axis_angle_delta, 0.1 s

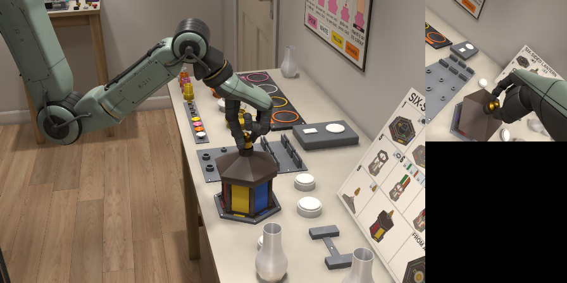R 497 -233 1026, -5 -1 -100, 96 -27 -5, 2, tips 7 42 148, 32 72 150, 8 54 84, -14 49 74. Base. Camera 20 -1108 1556, 36 80 -47, 90 -43 -3

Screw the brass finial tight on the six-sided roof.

position: 0.0 0.0 0.0; gripper: 0.0; thumb: 1.2 0.6 -0.2; index: -0.7 -0.6 -0.3; middle: 0.0 0.0 -0.1; ring: 0.0 0.0 0.0
